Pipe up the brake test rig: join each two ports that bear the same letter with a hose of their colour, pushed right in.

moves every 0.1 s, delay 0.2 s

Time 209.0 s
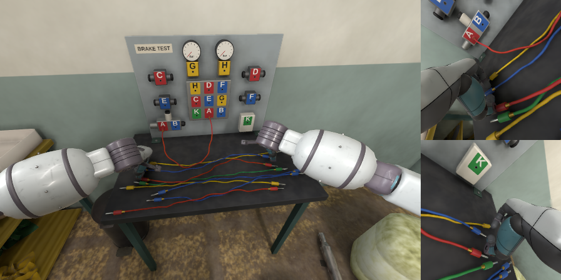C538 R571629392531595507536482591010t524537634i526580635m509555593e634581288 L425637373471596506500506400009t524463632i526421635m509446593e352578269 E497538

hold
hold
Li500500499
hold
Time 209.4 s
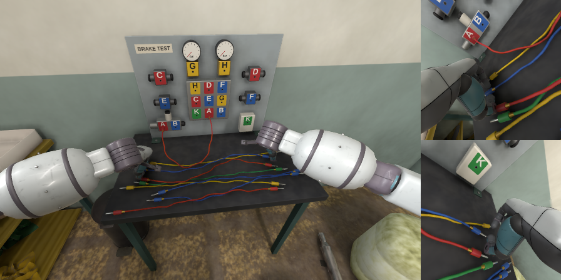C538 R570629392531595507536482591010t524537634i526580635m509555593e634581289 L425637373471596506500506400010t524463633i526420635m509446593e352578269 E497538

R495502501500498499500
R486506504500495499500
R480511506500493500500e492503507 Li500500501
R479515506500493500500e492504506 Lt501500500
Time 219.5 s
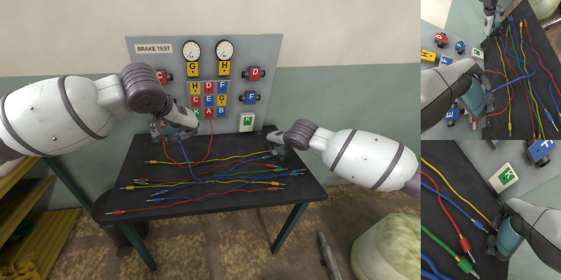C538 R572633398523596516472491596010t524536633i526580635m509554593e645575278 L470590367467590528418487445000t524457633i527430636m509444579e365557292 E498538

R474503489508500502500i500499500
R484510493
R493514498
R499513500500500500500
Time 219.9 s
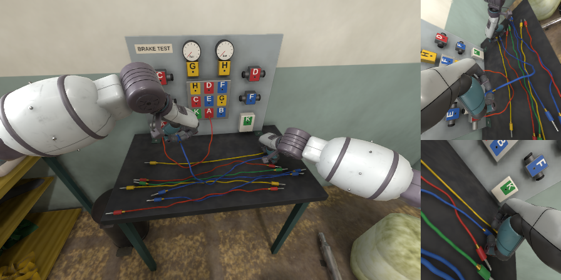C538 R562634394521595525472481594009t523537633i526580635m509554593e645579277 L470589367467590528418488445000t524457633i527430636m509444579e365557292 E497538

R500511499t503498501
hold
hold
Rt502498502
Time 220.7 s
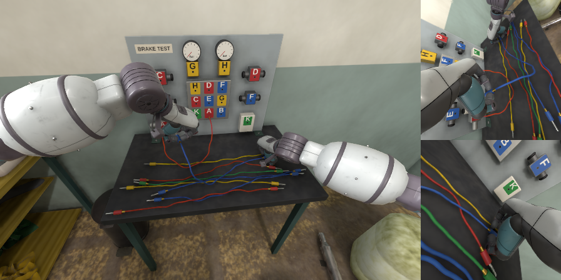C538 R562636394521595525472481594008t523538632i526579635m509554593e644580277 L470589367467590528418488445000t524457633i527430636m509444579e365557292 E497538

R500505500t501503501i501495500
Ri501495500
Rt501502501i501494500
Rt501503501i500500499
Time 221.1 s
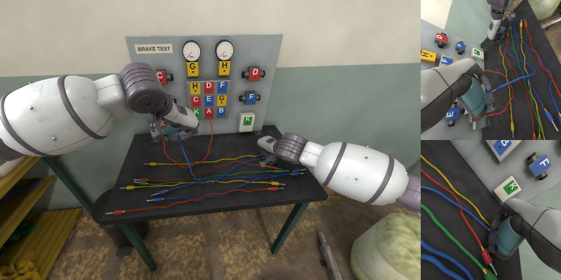C538 R562636394521595525472481594002t523542633i527574636m509554593e644580277 L470589367467590528418488445000t524457633i527430636m509444579e365557293 E497538

Rt501503500
Rt501501499i501496498
Rt501504498i501490497m500500497
R499499500t502508496i502486494m500499496
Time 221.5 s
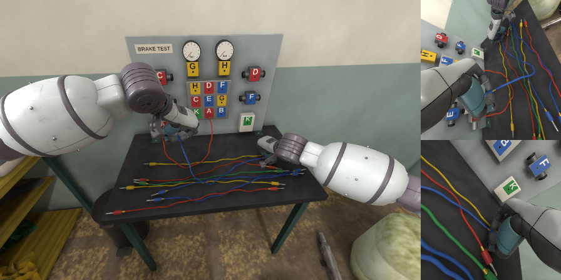C538 R562636394520595525473481594000t524544632i527575635m509554593e644580277 L470589367467590528418488445000t524457633i527430636m509444579e365557293 E497538

R496489499t502509496i502487494
R494480492500499499500t502510496m500500496
R494474481500498499500t502507497i502491496m500500496
R496476466499497499500t501504498i501494497m500500496e516485486 Lt500495499i501507496
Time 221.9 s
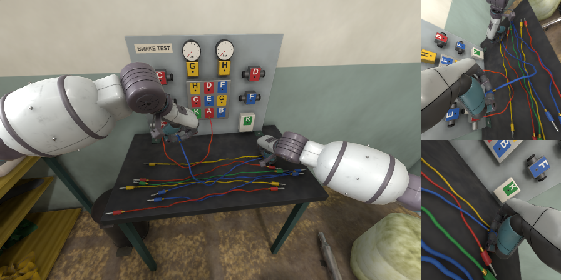C538 R561632392521595525472481594000t524543633i527572636m509553588e644579277 L470589367467590528418487445000t524457633i527430636m509444579e365557292 E498538

R499478456499496499500t501505498m500500496e521481480
R499479450499494498500t501506497i501493496m500500496e522480476 L500500500
R497478450498492497500t501508497i502492496m500500496e520480477
R492472456498490496500t501509496i502490495m500501497e516479483
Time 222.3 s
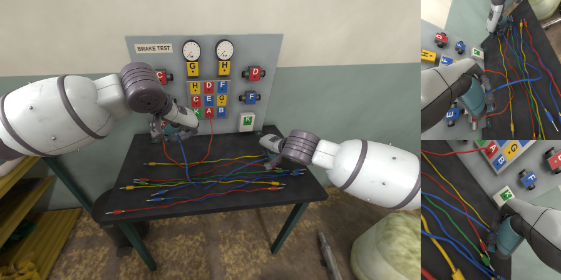C538 R560623376521594526466482592000t524543633i527571636m509554583e652572269 L470589367467590528418487445000t523457633i527430636m509444579e365557292 E497538

R486467465497486495500t501510495m500501498
R481462477496483495500t502511495i502488494m500502498
R479461489496482494500t502511495
R477463498496482494500t502512495
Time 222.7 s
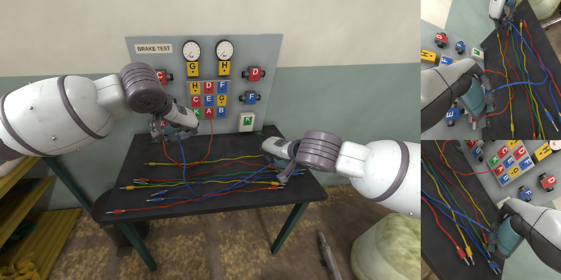C538 R555611362523593528449487585000t524543633i527570636m509555579e657565265 L470589367467590528418487445000t523457634i527430636m509444579e365557292 E497538

R474466503496482494500
R472469506496482494500 L500500501500499500500
R470474509497481494500e482490531
R467481512497481494500e480490533
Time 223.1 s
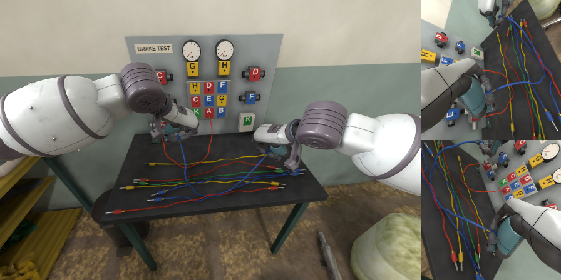C538 R545597362524592530429496570000t524543633i528570636m509556579e652561274 L470589367467590528418487444000t523457634i527430636m509444579e365557292 E497538

R464487515497482494500
R462491516497483495500
R462494517497483495500
R467496515498485496500
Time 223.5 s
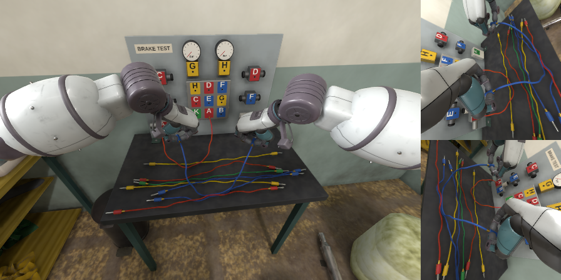C538 R531590367524591533413505550000t524544633i528570636m509556579e642558288 L470589367467590528418487444000t523457634i527430636m509444579e365557292 E498538

R474497512499488497500
R484498507499493498500
R493499503
Rt502510496i501490494
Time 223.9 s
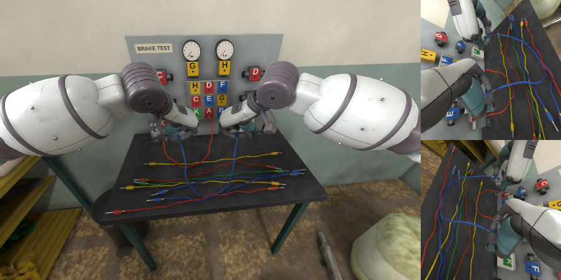C538 R520589372523591535407511534000t524544633i528570636m509556579e633558298 L470589367467590528418487444000t523457634i527430636m509444579e365557292 E497538

Rt502506498i501493496
Rt502505498i501494497
Rt501505498
hold
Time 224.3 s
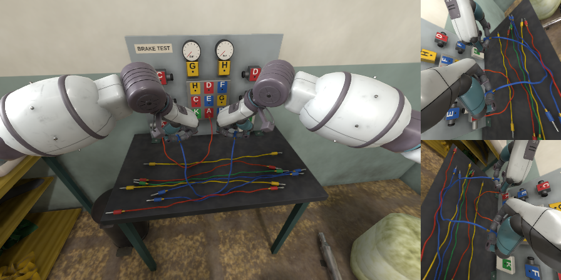C538 R520589372523591535406511534000t524543633i527570636m509556579e633558299 L470589367467590528418487444000t523457634i527430636m509444579e365557292 E497538

R500501501500499500500 L499501501
R499503509500497501500 L497507508499502499500
R497507518500495502500 L494514517499505498500
R496511529499492502500e491504507 L490522527500508497500
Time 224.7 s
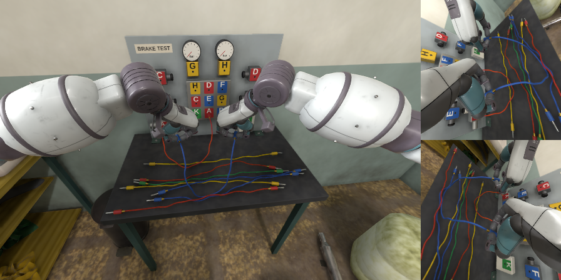C538 R519589374522591535406510532000t524543633i527570636m509556579e632558299 L469590368468590528418488445000t523457634i527430636m509444579e365557292 E497538

R495514536499490503500e488506509 L487527533500510496500t502493497i502508496
R494515540499489504500t501507497i501493496e485507511 L486529537500511495500t502492497i502509495
R493516541499488505500t501508497i501492496 L486530538500511495500t502491496i502510494
R494516542500488505500t501509496i501491495 L486530538501511496500t502490496i502511494
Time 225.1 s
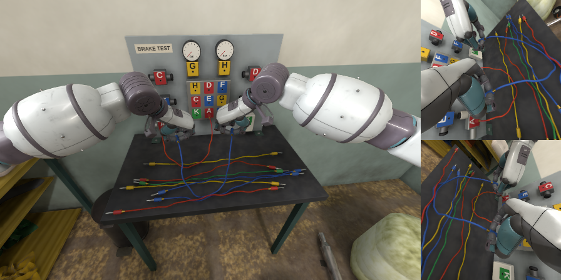C538 R517594387514592536402507520000t524543633i527570636m509556579e628561302 L465600380476592531411491456000t524457633i528430636m509444579e364562290 E497538

R494516542500488504500t501510495i502490494 L486531538501512496500t501489495i502512493e506512502
R494515541500489504500t502511495i502489494 L486531538501512496500t501488495
R493513540500490504500t502512494i502488493 L486529538500510496500
R495511535500493502500 L489523535500507497500
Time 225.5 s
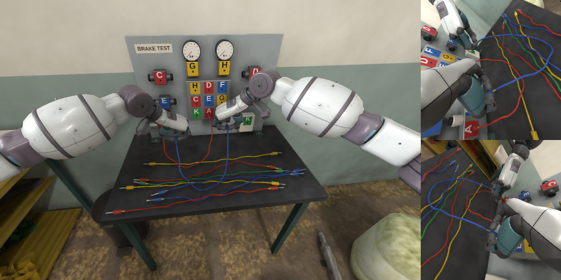C538 R514600404502593537400501503000t524543633i527570636m509556579e618565308 L460612396486593534404496471000t524457633i527430636m509444579e367567291 E498538

R496507529e477500513 L492514532501504498500
R498503523501499500500e483497510 L495508526501502499500
R498502518e486499508 L497504520
R498502510t502511495i502489494e492500505 L499502512
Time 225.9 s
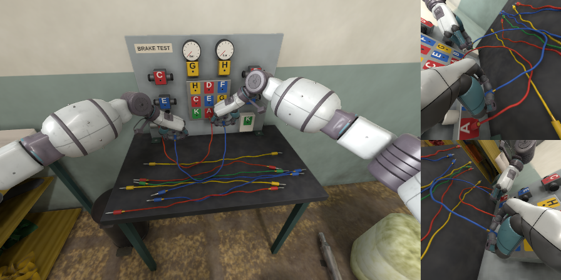C538 R512604417498593536400499496000t524543633i527570636m509556579e608567314 L456620409492594534402499478000t524457634i527430636m509444579e374571295 E497538

Rt501507497i501492496 Lt502490496i502511494
R500499500t501505498i501494497 L500499500t501494497i501508496
Lt501495498i501506496
hold
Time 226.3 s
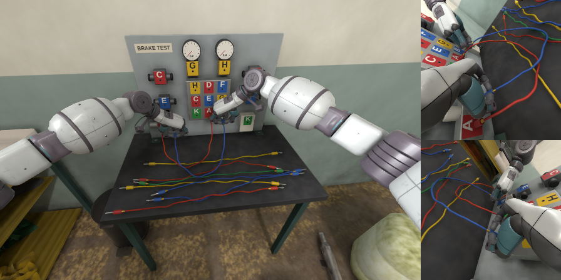C538 R512604419498593537400499496000t524543633i527570636m509556579e606566315 L456620412492593535402499479000t524457634i527430636m509444579e376571297 E497538

hold
R500500503 L500500504501503500500
R499499506499499501500 L500499507501505500500
R499498508 L500498508
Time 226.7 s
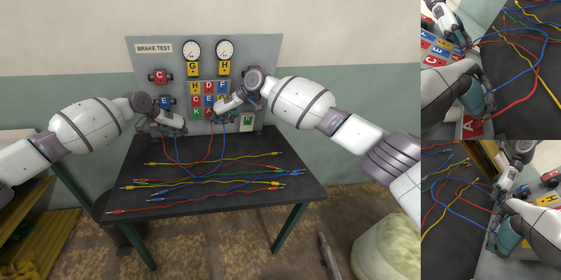C538 R512604420498593537400499496000t524543633i527570636m509556579e606566315 L456620413492593535402499480000t524457634i527430636m509444579e376572297 E497538

R499498508500499500500 L500498507
R500498507 L499498506
R500497506 L499498506
R499497505497500500500 L499496505497500500500
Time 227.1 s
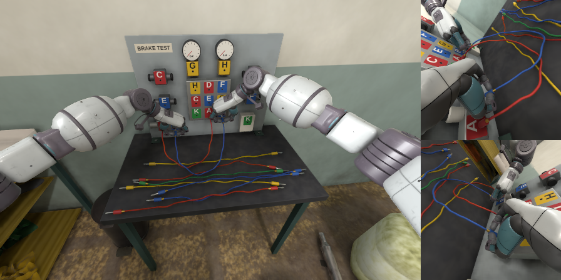C538 R511603423497593536400499495000t524543633i527570636m509556579e603566317 L456619415493593536401499483000t524457634i527430636m509444579e378572299 E497538

R499495504494500500500 L500494505493500499500e511491510
R499494505491500499500 L500493506490500499500e515489513
R500493507491500499500t501507497i502493496 L499493507490500498500e517490514
R499496509493500499500t501508496i502492495 L499496508492500499500t501494497
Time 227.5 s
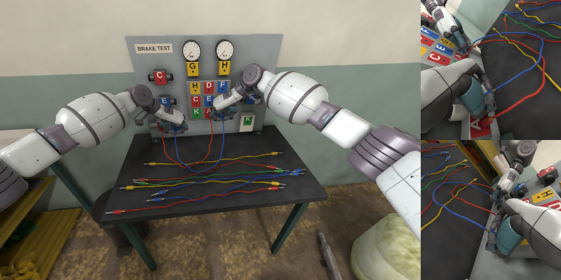C538 R511602424498595530400499495000t524543633i527570636m509556579e598564320 L456618417494596528401499483000t524457634i527430636m509444579e382569303 E497538

R499497510496501500500t501509496i502491495 L498496509t501493497i502508496
R499500508t500510495i501490494 L500498507t500491496i502509495
Rt500512495i501489494 L499500505500500500500t499490495i502510494
Ri502488493 Lt499489495i502511494
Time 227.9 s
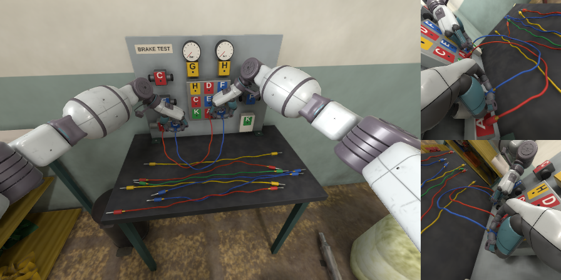C538 R511601427498597523400499496000t525543633i528570636m509556579e591561323 L456617420495598521401499483000t526458634i528430636m509444579e387568307 E497538

Lt499488494i502512493
Rt501512494
Rt500506497i501494497 Lt499494498i500506497
R500501501t499500500i499500500 L500500501t501500500i501500500
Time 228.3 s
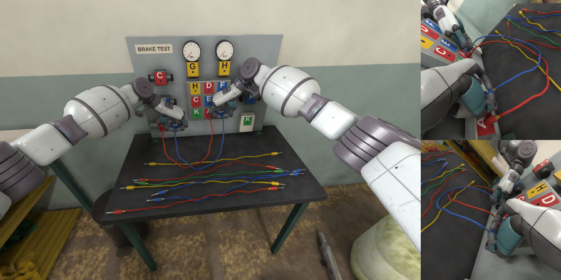C538 R511601427498597523400499496000t525543633i528570636m509556579e591561323 L456617420496598521401499483000t526458634i528430636m509444579e387568307 E497538

R500501500t499499500i499501500 Lt500501500i500499500
Rt500499500
Rt500499500i500501500 Lt500501500i500499500
Rt500498500i500502500 Lt500501500i500498500
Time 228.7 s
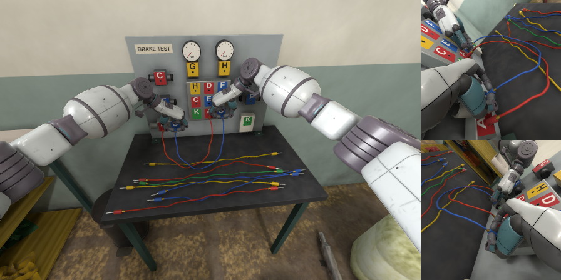C538 R511601427498597523400499496002t525542633i527572636m509556579e592561323 L456617420496598521401499483002t526459634i528429636m509444579e387568307 E497538

R501501499502499500500t500494500i500506500m500500501 L500501499501500500500t500505500i500495500m500500501
R501501497506497500500t500492500i499509499m500500503 L500501497504501501500t499506499i499492499m500501506
R502501494510496501500t500496500i499506499m500498510 L500501495507502501500t498504499m500500507
R502501491512496501500t499500500 L500500493510503501500t498501500m500500507
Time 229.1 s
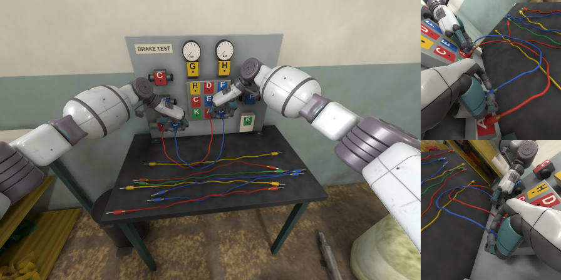C538 R511601426498596527400499494009t525537633i527577636m509556580e594562321 L456617419495597523401499484008t526463634i527424636m509444580e386568306 E497538

R502502489511496501500m500499509 L500501492511503501500t499499500i499499500m500500507
R502503488507497501500m500500505 L500501492510502501500m500501506
R502504490504499501500 L500503491507502501500m500501505
R501502494m499501502 L500503490505501501500
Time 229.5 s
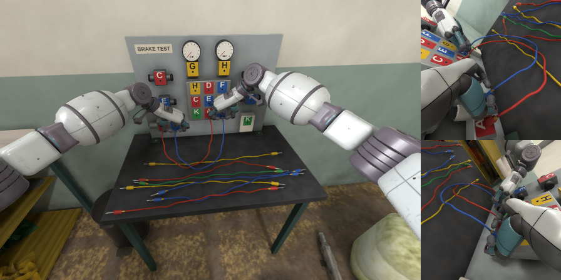C538 R511602423495592540401499489010t524536633i526580635m509554591e603567317 L456617417495593537401499487010t524464633i526420635m509445590e379571301 E498538

R501501498500500500500e504497499 L500503491
R500500500
hold
hold
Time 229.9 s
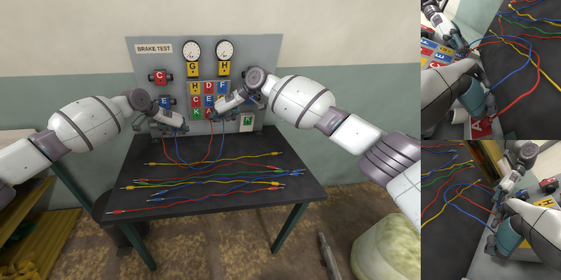C538 R512602422495591541401499489010t524537633i526580635m508555593e605566316 L456618414494591541401499488010t524463633i526420635m509446592e376572297 E498538

hold
R499500500t500501500i500498500 L501500500t500499500i500502500
Rt500504500i500495500 Lt500496500i501505500
L501501500t500496500
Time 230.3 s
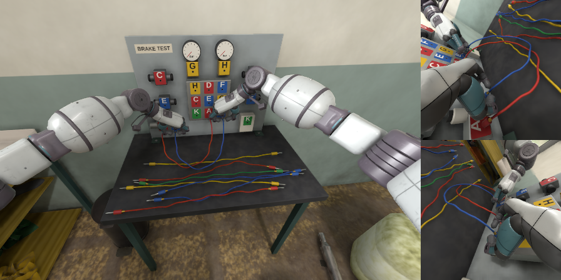C538 R512602422495591541401499489010t524537633i526580635m508555593e605566316 L456618414494591541401499488010t524463633i526421635m509446592e376572297 E497538

Rt500504500i501495500 Lt500496500i501505500
Ri501495500 Li500505500
Rt500502500i501495500 Lt500497500i500505500
Rt500503500i500495500 Li500505500
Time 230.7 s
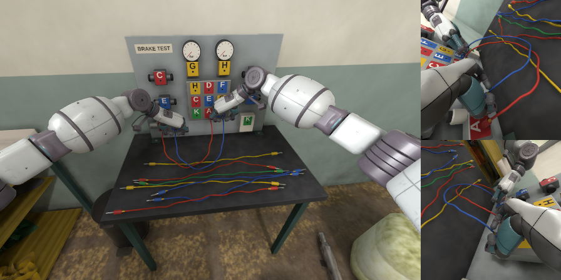C538 R511602422495591541401499489003t524541633i527574635m508555593e605566316 L456618414494591541401499488002t524459633i527427635m509446592e376572297 E497538

R500500501t500504500i500495500 Lt500496500i501505500
R499500504t500504500i500495500 L500499503t500496500i501505500
R498500508t500504500i501495500 L499499507t500496500i501505500
R498500511t500501499i501495499 L499500510t500500499i500501499e505496505
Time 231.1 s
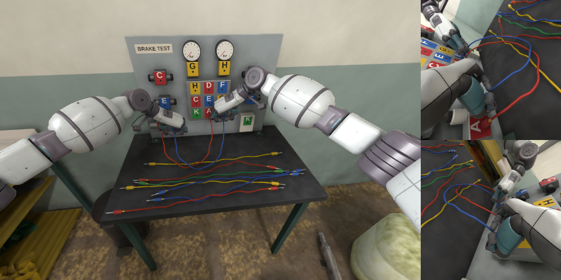C538 R511602422495591541401499488000t524545634i527568636m508555593e604566316 L456618414494591541401499488000t525456634i528433636m509446592e376572298 E497538

R499501513t500504498i501496498 L499501511t500491495i501508495m500500498
R499501515t500512494i502489493m501500497 L498501512t501483491i503515490m500501496
R499502516t501520490i504483489m501499496 L497502513t501478489i504519488
R499502514t501521489i504481488 L497502515t501479489m500500496
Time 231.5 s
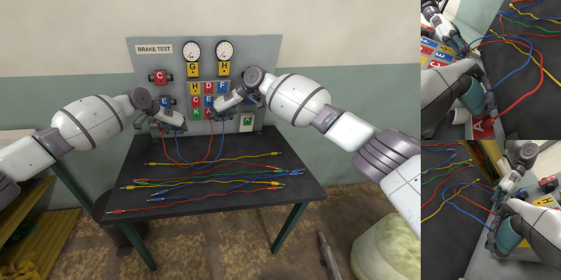C537 R511602425494591541401499488000t527545633i528566635m508555592e601566318 L456618418494591541401499488000t526455632i528434634m509446591e378571300 E497538

Rm500500496 L497502517m500500496
R500502507m500500496 Lm500500496
Ri504482489m500500496 Lm500500496
Rm500500496 Lm500500496
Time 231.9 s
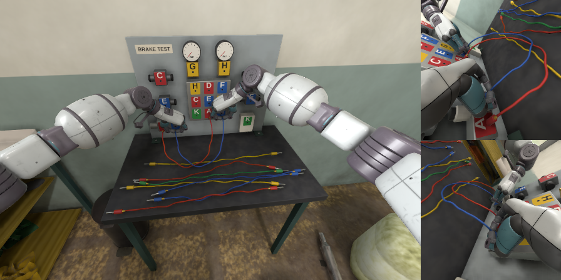C537 R510602427494591541401499488000t527546632i528565634m509554587e600566319 L456618420494591541401499488000t527454632i528435634m509446585e380571302 E497538

hold
Rm500500496 Lm500500497
R500501504t500518491i503485490m500500499 L499501506t500482491i503516491m500500499
R501500499t499507496i501496496m500500504 L500501502500500500500t499493496i501504496m500500504
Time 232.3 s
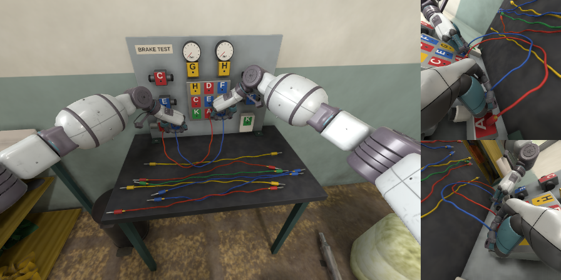C537 R510602427495591541401499488000t527546632i528565634m509554582e600566319 L456618420494591541401499488000t527454632i528435634m509446581e380571302 E497538

R501497493t498495500i499509500m500499509 L500499498t497505500i498491500m500500510
R502491487t498491502i498513501m500499509 L501496493t497509501i498486501m499499511
R502485477t498490502i498513501m499501507 L502491488t497510502i498486502
R504481469t499493501i499508501e526494488 L502487484i499492501m500500503
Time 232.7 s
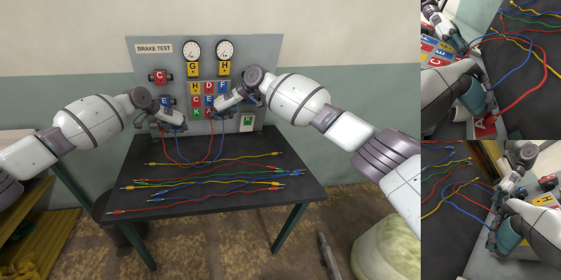C538 R511601423495591541401499489000t525542633i527573634m509553590e603566316 L456618418494591541401499488001t525458632i527427634m509446590e378571299 E497538

R506484460500501500500t500498500i500502500e533495483 L502486480t500502500i500498500m500500501
R508487453500503500500e539496478 L503487474i500501500
R513494452499507501500i500499500e541499474 L504488467
R519498460499513502500 L503489461500499500500
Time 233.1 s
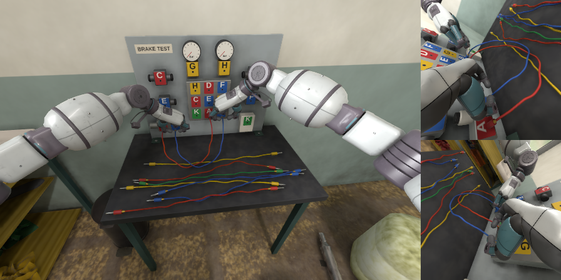C538 R513595408496591542400500491011t524536634i526580635m508555593e616564310 L457612410494591541401499488011t524464633i526420635m508446593e373569296 E497538

R523502472499518502500 L500491459500496499500e474493478
R523506481498520502500 L495493461499491499500
R522507488498520502500 L489495467498488498500
R521508491499520502500 L487497474498486498500
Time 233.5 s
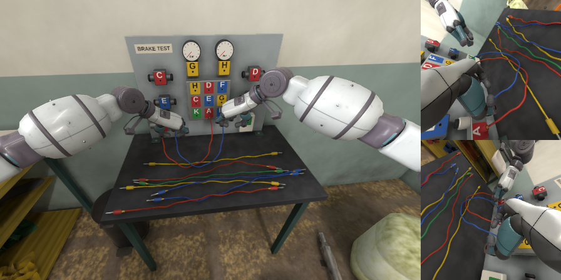C538 R522595396503591541401497513010t524537634i526580635m508555593e630564300 L457608394492591541402499482010t524464633i526420635m508446593e362567287 E498538

R522508492499521502500 L485499480499485498500
R522508491499521502500 L486499484499484498500
R522507492500520501500 L485499486499484498500
R521507492500520501500 L484499486499485498500
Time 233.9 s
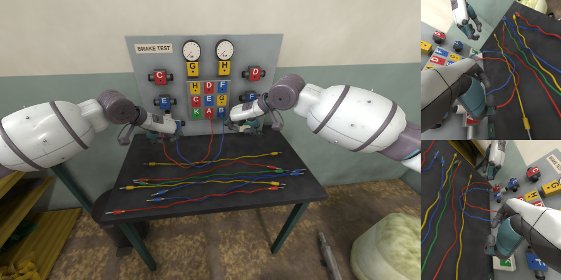C538 R531598392511592537409494541010t524537634i526580635m508555593e637565292 L451607385486591538408502462010t524464633i526420635m508446593e355566278 E497538

R522507492500520501500 L484500486499485498500
R522507492499521502500e510501488 L484500486499485498500
R522507491499521502500 L485499486499485498500
R522508491500520501500 L485500486499484499500
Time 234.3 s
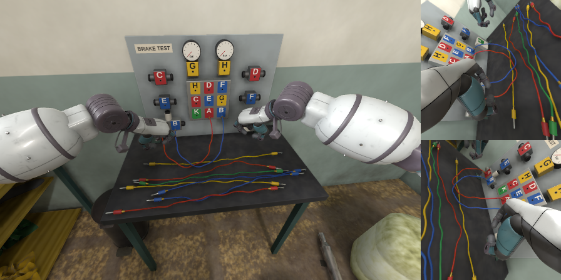C538 R540601388518593532424493565010t524537634i526580635m508555593e642566287 L445607379481592533418504443010t524464633i526420635m508446593e350566272 E497538

R521509491500520501500 L485502487499484499500e492499488
R521510492499520501500 L485503487500484499500e492498488
R521511493499520501500 L485504487499485498500
R521512493499521501500 L485507486499485498500
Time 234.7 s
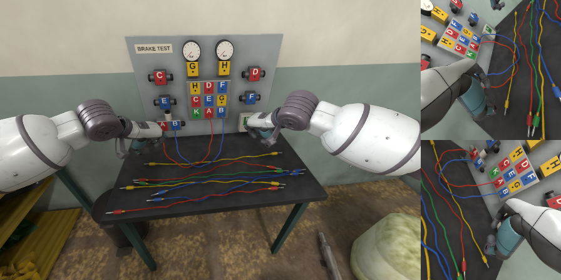C538 R549605385524594525445491583010t524537634i526580635m508555593e644568283 L438607373477593528433506426010t524464633i526420635m508446593e346566266 E497538

R521515492500521501500 L484509486499485499500
R521516492500520501500 L485512486499484499500
R521519492499520501500e501506496 L485514487499484499500
R520520492499520501500 L486518487499484499500
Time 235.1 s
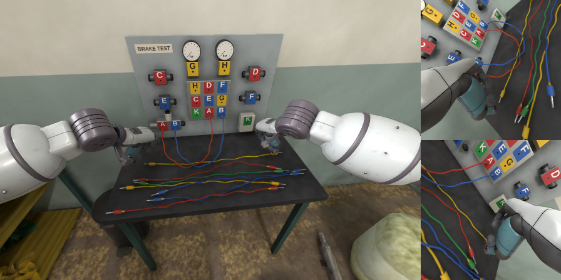C538 R558610381527595517472491595010t524537634i526580635m508555593e646571280 L432611367474594522451506413010t524464633i526420635m508446593e344567261 E497538

R519523492499521501500 L486522487499485499500
R519525492499520501500 L486526487499485498500
R519525493499520501500 L487527488499485498500
R519524493499519501500 L488524489500486499500
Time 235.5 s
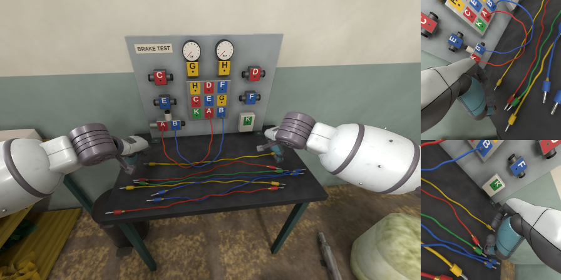C538 R566619378528596507500492600010t524537634i526580635m508555593e645575278 L426619362473595515471506405010t524464633i526420635m508446593e343571257 E497538

R516520494500517500500 L490520491500489500500e500505496
R512516494500513500500 L492516492499492500500
R507510497500508500500 L495510496499495500500
L498505498500497500500
